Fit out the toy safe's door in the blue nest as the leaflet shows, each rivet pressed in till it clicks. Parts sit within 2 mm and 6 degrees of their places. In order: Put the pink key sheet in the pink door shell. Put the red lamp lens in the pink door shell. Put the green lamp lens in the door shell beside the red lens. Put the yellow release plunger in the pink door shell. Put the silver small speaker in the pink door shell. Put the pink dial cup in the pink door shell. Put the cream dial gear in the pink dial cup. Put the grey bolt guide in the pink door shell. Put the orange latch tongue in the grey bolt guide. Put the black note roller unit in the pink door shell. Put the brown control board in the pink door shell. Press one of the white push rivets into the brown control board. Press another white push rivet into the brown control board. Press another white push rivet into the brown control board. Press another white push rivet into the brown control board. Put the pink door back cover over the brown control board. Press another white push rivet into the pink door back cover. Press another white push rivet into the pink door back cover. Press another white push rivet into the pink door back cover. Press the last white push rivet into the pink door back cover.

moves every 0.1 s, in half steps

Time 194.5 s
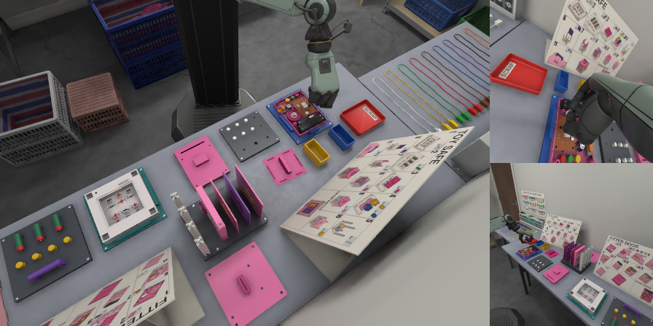C563 R564671394498600503525504403000t522542629i525566631m508555576r487551568e482607468

R502502499499464498500
R500502500500464500500
R500504500500464500500
R502502499500466500500
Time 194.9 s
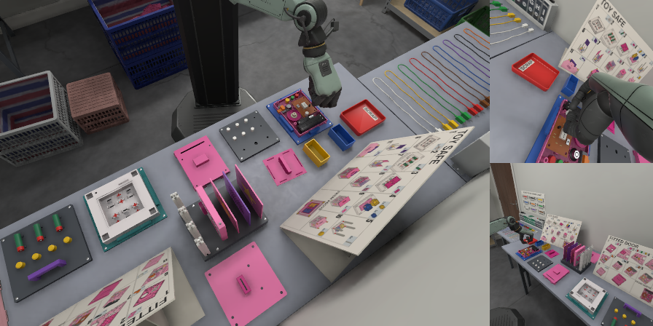C563 R564672394497600502551504414000t522542629i525566631m508555576r487551568e479608469

R502502499500466500500
R502502499500464500500
R499504498500464500500
R502504499500464500500
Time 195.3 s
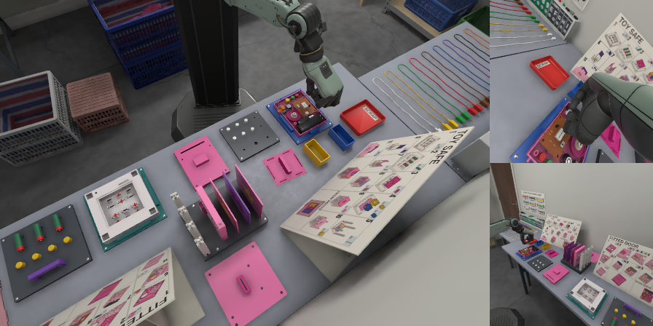C563 R564673394496600501573504431000t522542629i525566631m508555576r487551568e478608469

R502504499500464500500
R500502500500464500500
R500504500501464502500
R502504499501464502500
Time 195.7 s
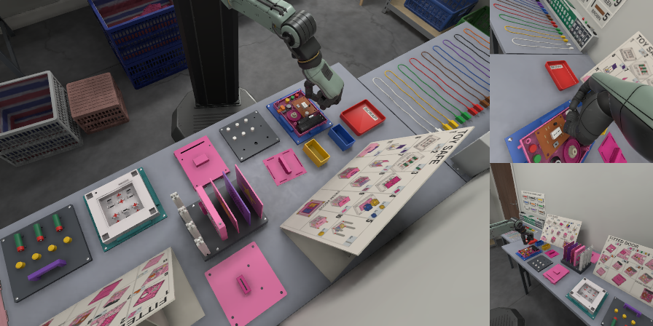C563 R564673394495600500589505455000t522542629i525566631m508555576r487551568e480607466

R502504499500464500500
R502504499500464500500
R500508500501464502500
R499508498500466500500
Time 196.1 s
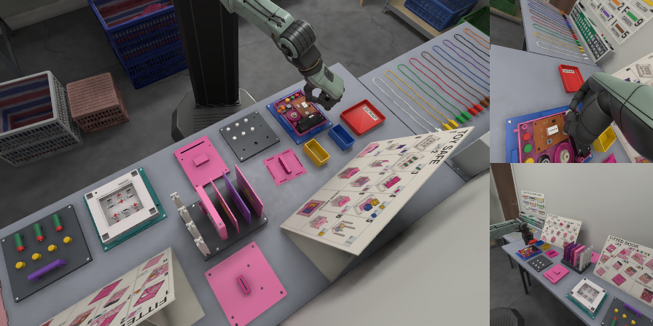C563 R565675394494600498598505481000t522542629i525566631m508555576r487551568e482606461

R500508500502472499500
R502508499500478500500
R500512500500486500500t501506497
R498514501501494502500t501507497
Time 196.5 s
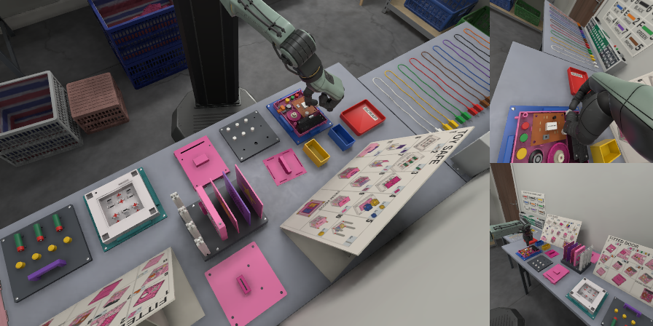C563 R565677393495600497600505499000t522542629i525566631m508555576r487551568e485605457

R500508500t501505498i501495497
R502502499500500500500t501503499i501496498m500499501r500500501
Rm500499503r500500502
Rr500499502
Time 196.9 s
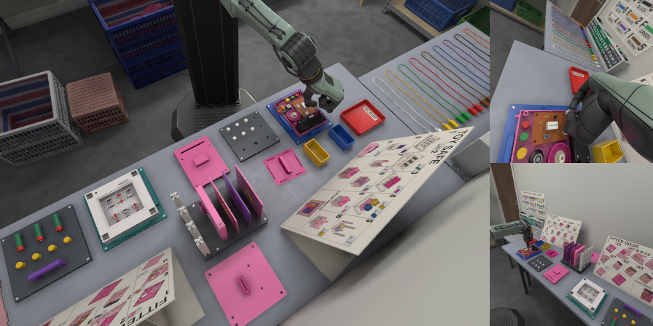C563 R565678393495600497600505500000t522542630i525566631m508554577r487551569e485605457

Rm500499503r500499502
R498502501502500499500
R498502501503500498500
R499502498505500497500
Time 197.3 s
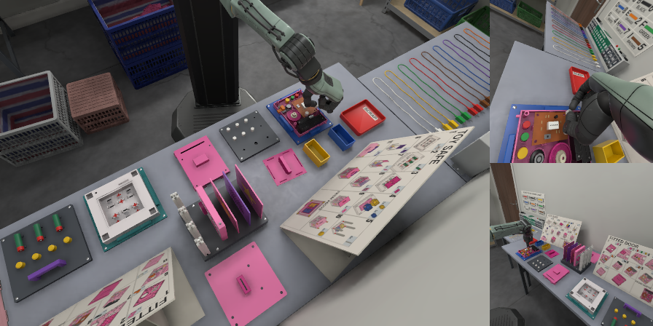C563 R565678394495600498600505500000t523541630i525566631m508553580r487550571e485605456

R499502498507500496500
R500504500507500496500
R500504500504502495500
R500506500502502496500
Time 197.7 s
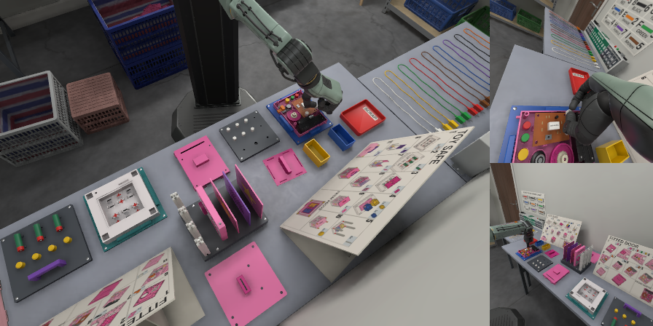C563 R565679394499600503600501499000t523541630i525566631m508553580r487550571e485605455

R500510500503500498500
R500512500
R500510500
R500508500
